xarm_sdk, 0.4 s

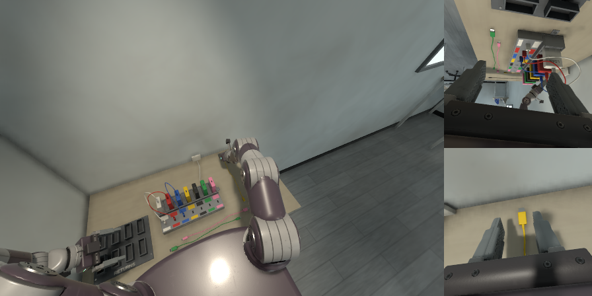R 652 -312 51, 71 1 -70, 2 -100 0, 46. L 298 281 192, 15 -67 -73, 99 8 13, 94. Base. Camera 15 -30 910, 61 -26 -75, -39 -92 0
right.set_servo_cartesian([652.0, -312.4, 51.0, 179.8, -45.4, 1.0])
right.set_gripper_position(414)
left.set_servo_cartesian([298.0, 280.7, 192.5, 169.7, 42.0, 87.9])
left.set_gripper_position(850)
base.move(0.0, 0.0, 0.0)

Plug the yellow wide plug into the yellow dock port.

right.set_servo_cartesian([662.5, -314.9, 36.9, 180.4, -45.6, -0.9])
right.set_gripper_position(224)
left.set_servo_cartesian([298.1, 280.6, 192.4, 169.7, 42.1, 87.9])
base.move(0.1, 0.1, 0.0)
